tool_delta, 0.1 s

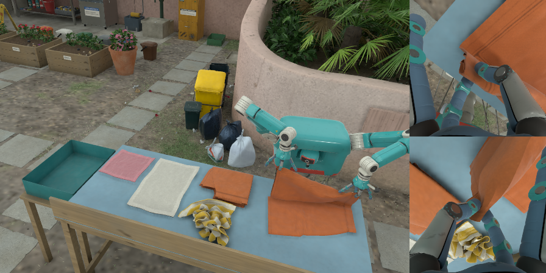R 471 1059 1365, -1 100 1, -23 1 -97, 0, tips 0 -4 124, 85 0 118, 0 10 123, -75 0 122. L 897 1168 1284, 0 100 1, -23 1 -97, 2, tips 0 4 123, 75 0 122, 0 -11 124, -85 0 117. Base. Camera 2095, 3 54 84, 100 -5 0

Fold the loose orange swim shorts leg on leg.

R500517504502500500499t500525481i500500500m500467473r499500500 L500507502502501500498t500476481i500500500m500535472r500500500 B500500500
